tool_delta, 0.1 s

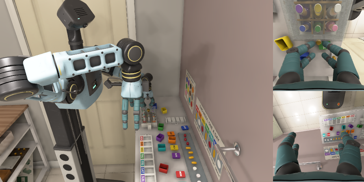R -28 375 546, 0 100 0, 15 0 99, 112, tips 19 -66 131, 19 66 131, -19 66 131, -19 -66 131. L 43 766 1216, 0 100 0, -100 0 1, 18, tips 19 17 131, 19 -17 131, -19 -17 131, -19 17 131. Base. Camera 831, -2 46 89, 100 5 0

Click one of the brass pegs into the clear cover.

R500500500i500500500m500500500 L500500500500500500498t500496500i500503500m500500500r500500500 B500500500
